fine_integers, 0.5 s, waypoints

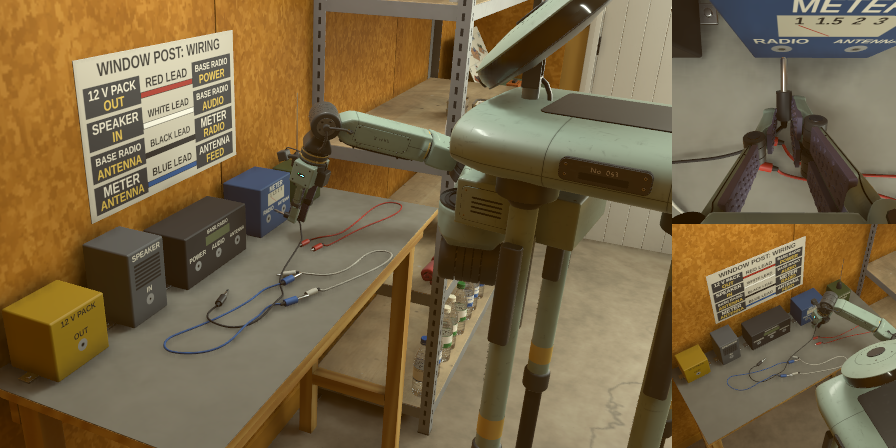R 711 -109 916, 28 4 -96, 15 -99 0, 14. Base. Camera -191 1105 1531, 50 -77 -39, -83 -55 3
71061,-10921,91558,-30796,-2398,-4510,1350,0,0,0

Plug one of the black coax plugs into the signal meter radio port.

71714,-10621,90711,-31115,-2327,-2522,0,-8,-25,-1
